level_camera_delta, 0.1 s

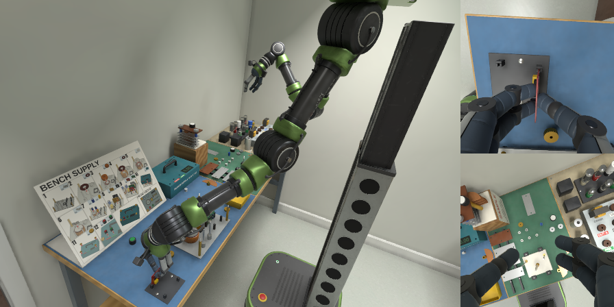R 133 313 1384, -31 93 20, 67 6 74, 42, tips 0 -30 145, 12 29 147, -12 29 146. L -163 699 532, 0 100 0, -87 0 49, 0, tips 0 7 146, 12 -9 146, -12 -7 147. Base. Camera 1556, 4 46 89, 100 -9 0

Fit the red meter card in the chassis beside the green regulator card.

R500500500500500500499t500500500i500500500m500500500 L500471500t500495498i500503499m500504498 B500500500
